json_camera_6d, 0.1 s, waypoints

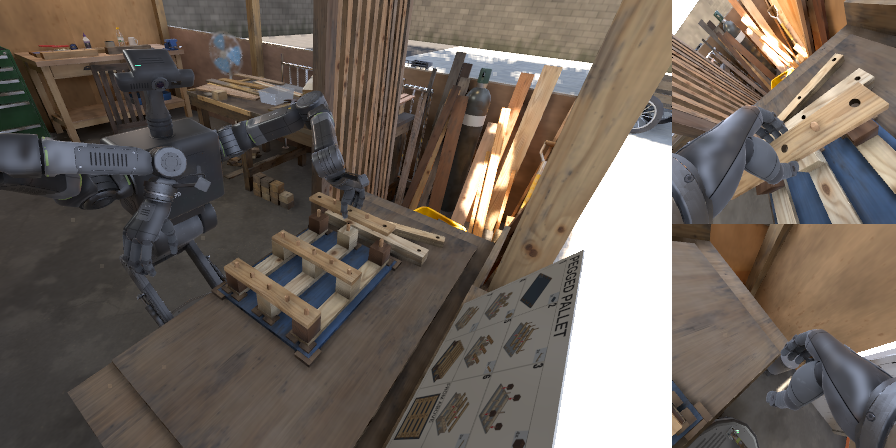R -401 82 740, -5 81 58, -27 55 -79, 62, tips 15 8 125, 21 85 126, 4 85 126, -12 85 122, -27 88 109. L 47 -42 1005, -5 81 58, -62 43 -66, 45, tips 15 -18 124, 21 -77 126, 4 -77 125, -12 -78 122, -28 -74 109. Base. Camera 726, 5 -81 -58
{"right": {"position": [-0.401, 0.082, 0.740], "rotation": [0.961, 0.199, -0.190, -0.270, 0.546, -0.793], "gripper": 0.062, "thumb": [0.015, 0.008, 0.125], "index": [0.021, 0.085, 0.126], "middle": [0.004, 0.085, 0.126], "ring": [-0.012, 0.085, 0.122], "little": [-0.027, 0.088, 0.109]}, "left": {"position": [0.047, -0.042, 1.005], "rotation": [0.782, 0.394, -0.483, -0.621, 0.429, -0.656], "gripper": 0.045, "thumb": [0.015, -0.018, 0.124], "index": [0.021, -0.077, 0.126], "middle": [0.004, -0.077, 0.125], "ring": [-0.012, -0.078, 0.122], "little": [-0.028, -0.074, 0.109]}, "base": [0.000, 0.000, 0.000]}

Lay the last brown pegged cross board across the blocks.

{"right": {"position": [-0.401, 0.082, 0.740], "rotation": [0.961, 0.199, -0.190, -0.270, 0.547, -0.793], "gripper": 0.062, "thumb": [0.015, 0.008, 0.125], "index": [0.021, 0.085, 0.126], "middle": [0.004, 0.086, 0.126], "ring": [-0.012, 0.085, 0.122], "little": [-0.027, 0.088, 0.109]}, "left": {"position": [0.046, -0.017, 1.027], "rotation": [0.782, 0.394, -0.483, -0.621, 0.426, -0.657], "gripper": 0.029, "thumb": [0.017, -0.041, 0.119], "index": [0.021, -0.065, 0.124], "middle": [0.004, -0.071, 0.124], "ring": [-0.012, -0.073, 0.121], "little": [-0.028, -0.075, 0.109]}, "base": [0.000, 0.000, 0.000]}
